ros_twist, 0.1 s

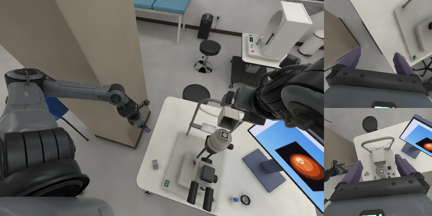R 515 107 1376, 41 28 -87, 56 -83 0, 94. L 319 411 983, 28 -8 -96, -6 -100 6, 94. Base. Camera 199 57 1718, 30 44 -84, 82 -57 0

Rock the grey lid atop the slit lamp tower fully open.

finished: true
